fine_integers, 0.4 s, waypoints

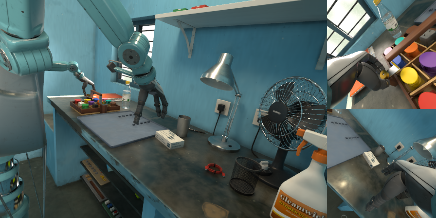R 302 -500 206, 0 0 -100, 100 0 0, 96, tips 15 -12 123, 21 106 124, 4 106 125. L 577 354 84, 0 0 -100, -99 11 0, 30, tips 16 -24 124, 21 -69 125, 4 -69 125. Base. Camera -102 -837 376, 79 56 -25, 60 -79 13
30200,-50015,20590,-22207,-22220,5,9600,1505,-1194,12310,2121,10563,12425,405,10616,12530,57730,35435,8408,20967,-23377,34,2971,1551,-2433,12396,2081,-6936,12506,371,-6872,12474,0,0,0

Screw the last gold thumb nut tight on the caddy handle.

30197,-50030,20583,-22207,-22219,4,9600,1501,-1189,12311,2123,10560,12426,403,10614,12531,57687,35300,8398,26072,-17491,56,2980,1535,-2400,12415,2115,-6895,12510,377,-6798,12472,9,-14,-3
